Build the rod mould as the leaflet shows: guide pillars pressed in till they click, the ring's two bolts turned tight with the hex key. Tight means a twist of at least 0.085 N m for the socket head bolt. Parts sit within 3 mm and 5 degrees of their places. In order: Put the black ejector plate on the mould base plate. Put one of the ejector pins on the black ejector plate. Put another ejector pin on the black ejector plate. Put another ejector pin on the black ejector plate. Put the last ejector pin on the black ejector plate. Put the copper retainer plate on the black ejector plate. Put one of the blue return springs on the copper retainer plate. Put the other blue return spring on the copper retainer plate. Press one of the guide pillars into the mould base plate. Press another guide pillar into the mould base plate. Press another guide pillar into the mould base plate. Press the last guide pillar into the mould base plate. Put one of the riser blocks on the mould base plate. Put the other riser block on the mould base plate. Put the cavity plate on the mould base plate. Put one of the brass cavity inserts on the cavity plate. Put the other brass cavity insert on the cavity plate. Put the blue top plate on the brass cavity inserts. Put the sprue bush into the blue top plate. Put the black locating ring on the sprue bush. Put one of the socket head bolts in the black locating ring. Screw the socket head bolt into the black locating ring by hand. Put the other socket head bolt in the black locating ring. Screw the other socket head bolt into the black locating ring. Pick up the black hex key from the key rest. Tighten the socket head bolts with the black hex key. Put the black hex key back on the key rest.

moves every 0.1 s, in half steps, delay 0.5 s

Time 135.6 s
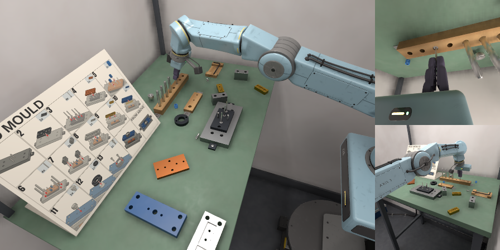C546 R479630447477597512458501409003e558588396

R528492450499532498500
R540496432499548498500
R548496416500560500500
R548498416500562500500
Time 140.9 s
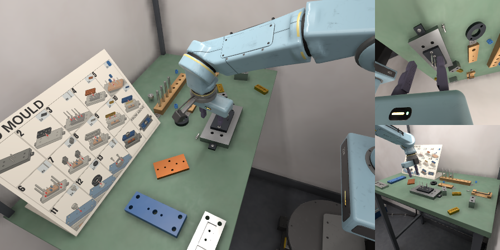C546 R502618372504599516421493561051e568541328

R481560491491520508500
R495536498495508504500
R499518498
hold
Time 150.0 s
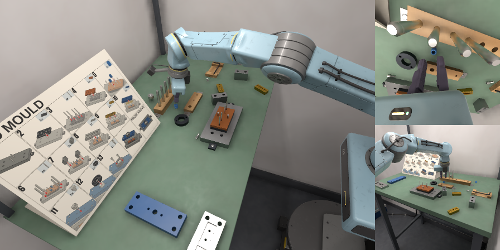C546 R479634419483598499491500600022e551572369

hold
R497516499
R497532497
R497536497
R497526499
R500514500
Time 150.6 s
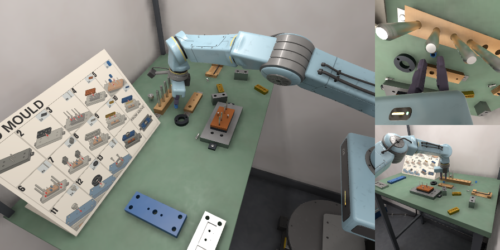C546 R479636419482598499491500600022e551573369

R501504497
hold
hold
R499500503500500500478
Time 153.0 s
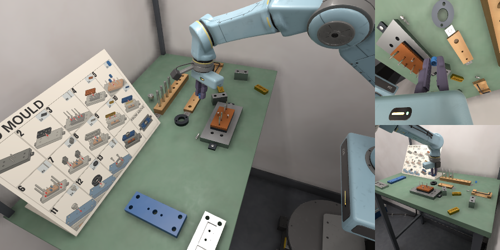C546 R503621402488599490431498572013e567542356

R507514495
R502506499
hold
hold
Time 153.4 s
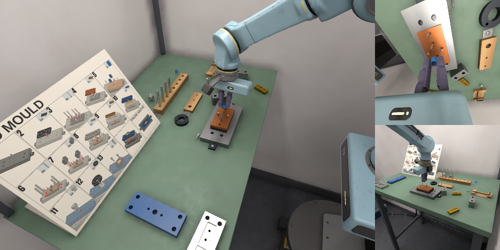C546 R520624390491599486411499546013e577531353

hold
hold
hold
hold
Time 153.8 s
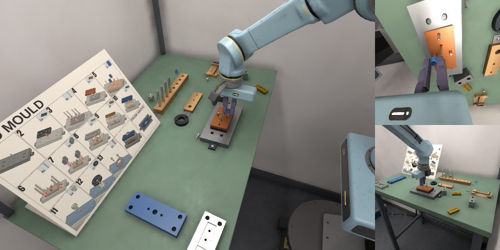C546 R522628388492599485409499542013e578531353

R500502500
R500506500
R500508500
R500510500
R500510500
R500512500
R499512498
R499510498
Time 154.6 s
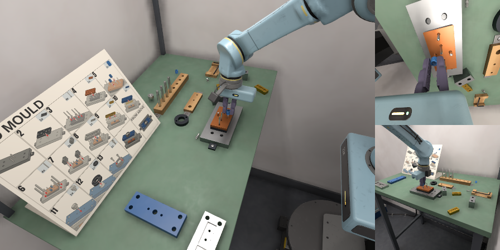C546 R522629388492599485409499542013e577531353

R500510500
R501510502
R500508500
hold
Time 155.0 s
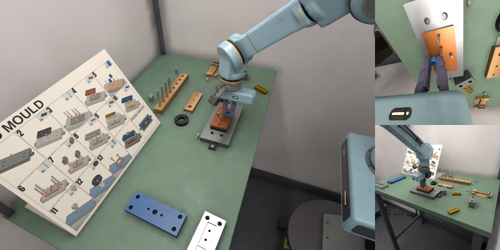C546 R522631388492599485409499542013e576532354

hold
R500500500
hold
hold
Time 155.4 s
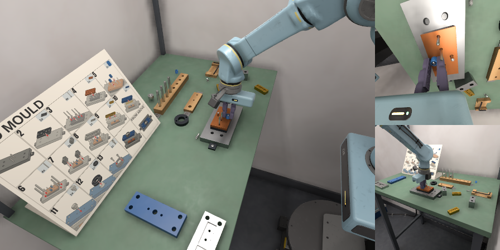C546 R522633388492599485409499542013e575533354

hold
R500500500500500500510
R500500500500500500505
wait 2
R500492500
R498470501
R496442502
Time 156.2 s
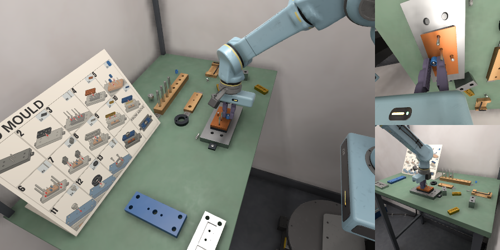C546 R522633388492599485409499542015e575533354

R497416503500502500500
R493410523501510502504
R477434562504526505500
R466468596506540508500
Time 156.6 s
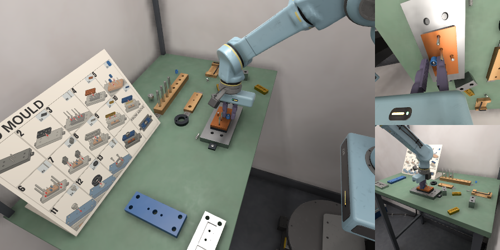C546 R522632388492599485409499542018e575533354

R461488609506546513500
R460496614505550515500
R459500616504554518500
R459502614503558521500
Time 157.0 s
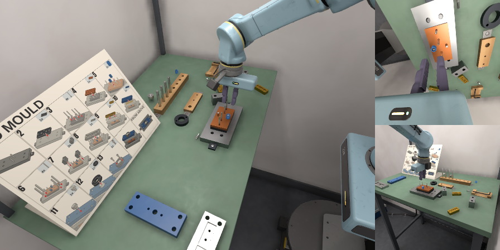C546 R521616390491599486411498545018e582527353

R460500614502560523500
R459500614499560527500
R459500616495558528500
R460502614493556529500
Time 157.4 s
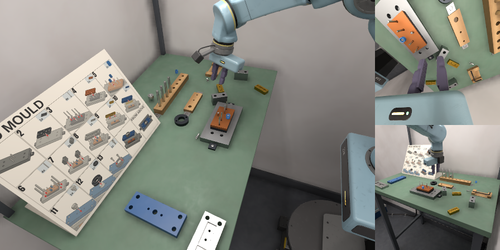C546 R513611413479598495431489572022e576533360

R458508613491554530500
R454520610491550530500
R452538600490546531500
R449558583490540531500
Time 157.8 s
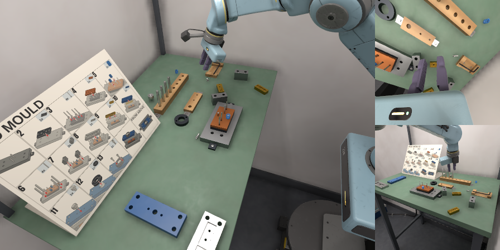C546 R504610438464593508472481594022e570543370

R448578566490534526500
R454584544492526521500
R464574527497514512500
R476556515
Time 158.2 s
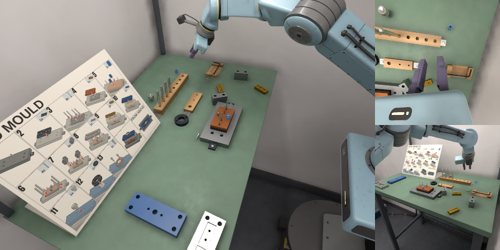C546 R495612462450585519514486598022e565557385

R488534507
R495514502
R498502501
hold
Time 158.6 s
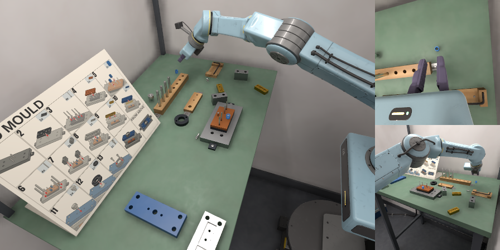C546 R484627476441576527540499592022e562578397

hold
hold
hold
R493518503
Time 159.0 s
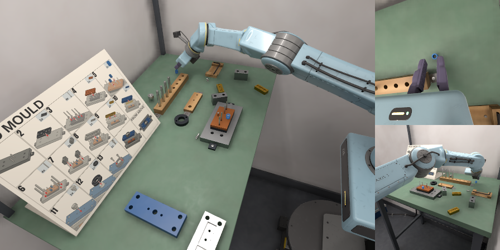C546 R481634478440575528542500591022e562587400

R487534506
R488538507
R489524505
R494514501
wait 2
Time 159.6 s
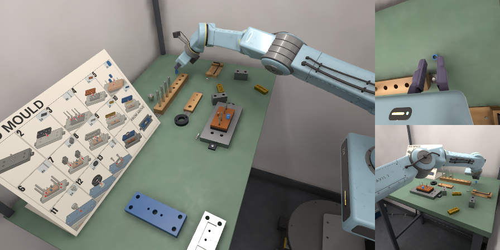C546 R480636478440575528542500591022e562589401

hold
R499500498500500500478
hold
hold
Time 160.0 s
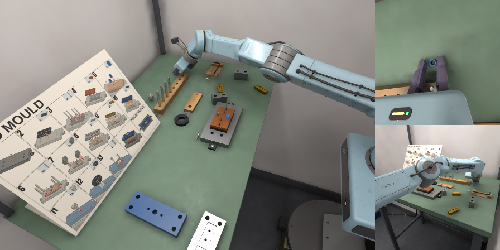C546 R478642479440575528542500591022e563597404

hold
hold
hold
R502476495504492494500
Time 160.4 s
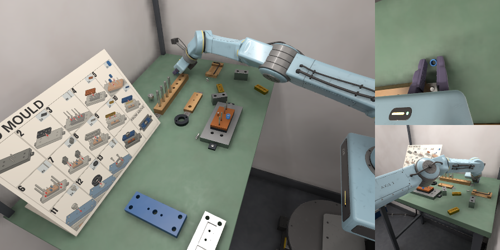C546 R478642479440575528542500591018e562596404

R508454483509482485500
R520452452516464471500
R532464425522446455500
R537474411523434448500
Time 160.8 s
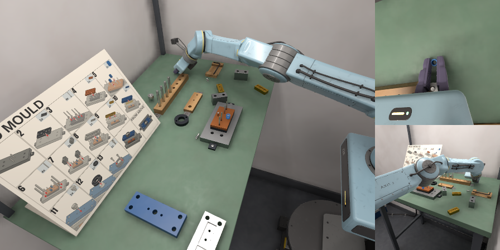C546 R478642479440575528542500591012e562596404

R538484413521428447500
R537490416515422450500
R535492417509420450500
R535494421502420455500
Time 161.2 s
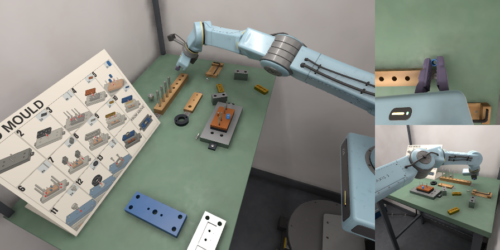C546 R481634472447582524521486597012e561588399

R534494424499418457500e492488473
R535492426493416459500e492494477
R534492424488414462500
R534492424480414465500
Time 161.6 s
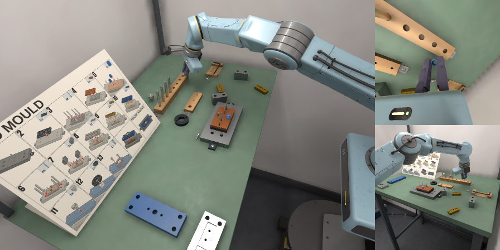C546 R489630453471595513459475588012e558574386

R534490424475414467500
R534490424469416470500
R535490421464418472500
R536490419459420476500
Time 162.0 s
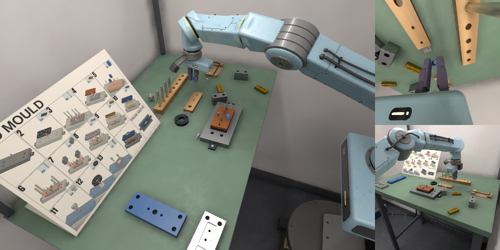C546 R496628436498600501411497545012e556569380

R537488416454422479500
R539490409450424481500
R538496407446430482500
R533506420452444486500
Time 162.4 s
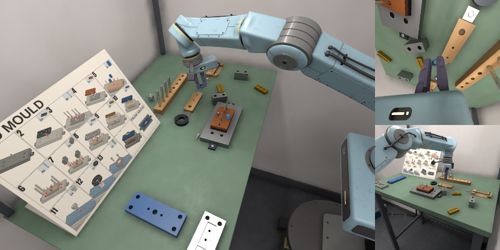C546 R504626419525596488405522480012e556567376

R525518443466462491500
R514520468481480495500
R505514487
hold
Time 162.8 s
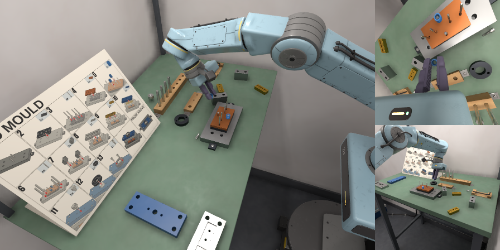C546 R512624400549584478437516424012e556564372

hold
hold
hold
hold
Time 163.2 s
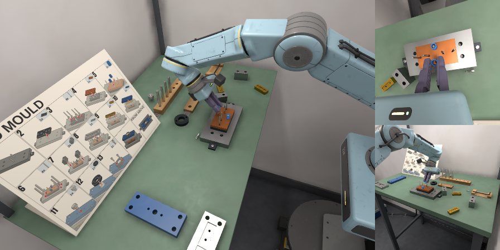C546 R516627389559576473458501409012e556563369

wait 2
R500502500
R501506502
R501510502
R498510501
R500510500
R500510500
R500510500
R500510500
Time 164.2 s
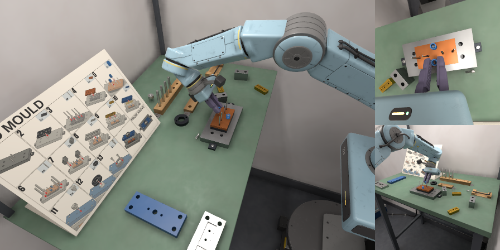C546 R516628389559576473458501409012e555563369

R500510500
R500510500
R500510500
hold
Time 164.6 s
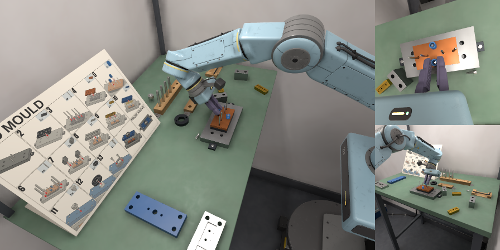C546 R516630389559576473458501409012e555564369

hold
R500500500
hold
hold
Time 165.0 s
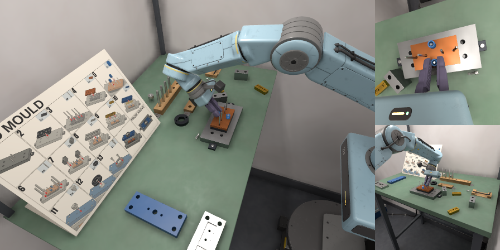C546 R516632389559576473458501409012e554565369

hold
R500500500500500500510
R500500500500500500506
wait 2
R500494500
R499472498
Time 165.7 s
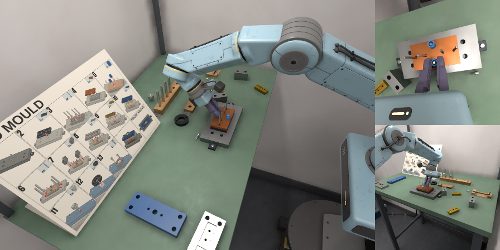C546 R516632389559576473458501409012e554565369

R497446499499496503500
R495420502496486511500
R489408509493470518497
R472418521491452528500
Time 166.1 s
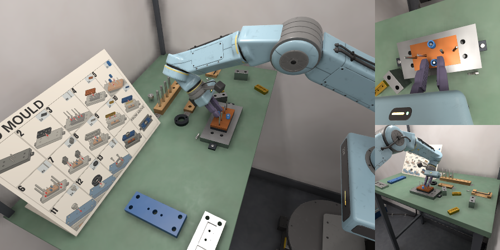C546 R516632389559576473458501409018e554565369

R457440532489438533500
R448462540489432535500
R444478542492430532500
R444490542496428526500
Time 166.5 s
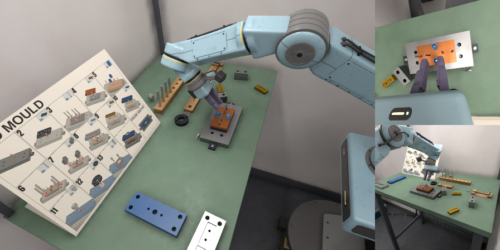C546 R516621389558578475462498407018e557560369

R446496541502426523500
R452500541504426520500
R456502539507424516500
R454506540509424511500
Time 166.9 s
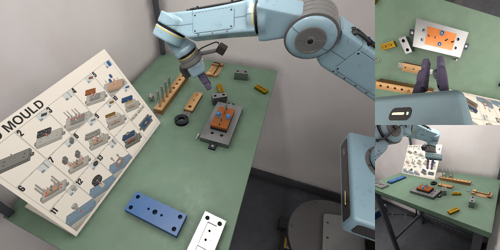C546 R507607396545589492508487401015e560556370

R449508542514424507500
R438514547518424505500
R431524552521426502500
R428542556523430497500
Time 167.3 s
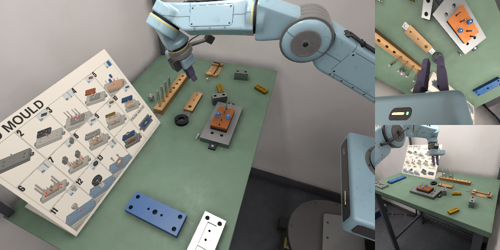C546 R496605405528595512561492421015e558559372

R435558555522442495500
R461568541514468498500
R487566525
R496552517
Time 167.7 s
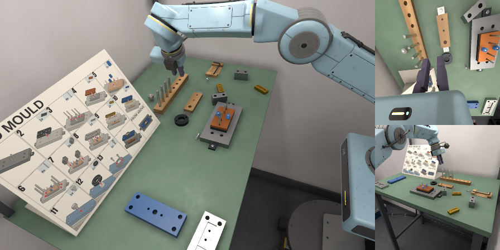C546 R485606415509594533595502468015e557562373

R496540511
R495520504
R496504500500500500485
hold
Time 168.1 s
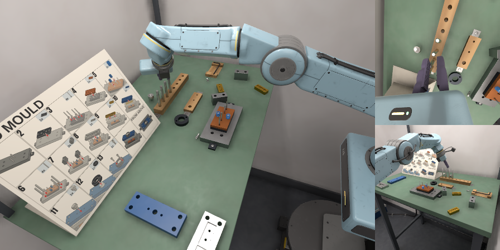C546 R472617426496588547600500508015e552577375

hold
hold
hold
hold
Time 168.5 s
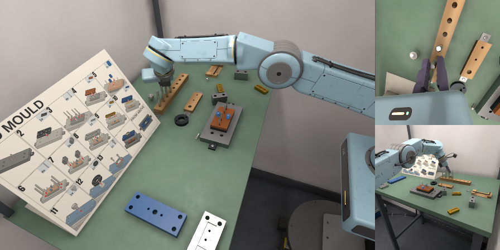C546 R472625428495588547600501509015e551581377

R500484500
R502466499
R514450496500504500500
R526444491500510500500
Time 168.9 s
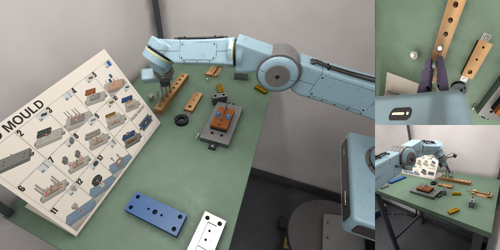C546 R471625428496588547600500509009e550583377

R541458484500514500500
R548482481500516500500
R550492480500518500500
R554492478500520500500
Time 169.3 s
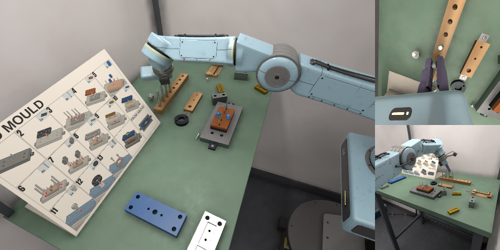C546 R471622428495588547600500509009e550582376

R570496469500528500500
R587500464500536500500
R598504459499540498500
R601506458497542499500
